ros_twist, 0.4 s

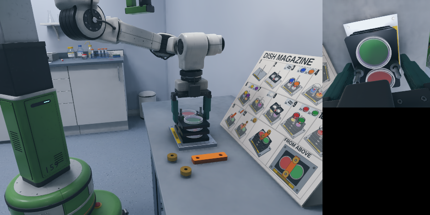R 657 103 74, 0 0 -100, -78 -63 0, 94. Base. Camera 922 -524 333, -49 81 -31, 86 50 -4

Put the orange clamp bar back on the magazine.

twist: {linear: {x: 0.014, y: -0.015, z: 0.132}, angular: {x: 0.00, y: 0.00, z: 0.21}}
gripper: {position: 0.094}
cmd_vel: {linear: {x: 0.000, y: 0.000}, angular: {z: 0.000}}
